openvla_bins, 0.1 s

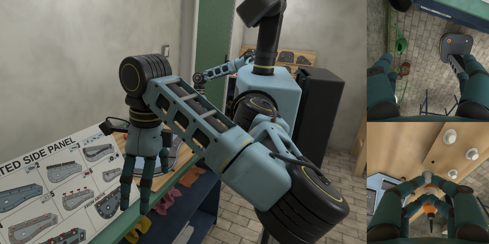R 82 -18 1452, -4 99 13, 100 3 6, 7, tips 18 -11 131, 19 12 131, -19 6 130, -19 -6 130. L -73 124 527, -4 92 38, 22 -36 91, 112, tips 19 66 131, 19 -66 131, -19 -66 131, -19 66 131. Base. Camera 1444, 5 -92 -38

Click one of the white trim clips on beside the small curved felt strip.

113 124 115 128 128 128 0 128 130 127 128 127 127 128 126 127 128 130 127 128 128 128 128 128 128 255 128 128 128 128 128 128 128 128 128 128 128 128 128 128 128
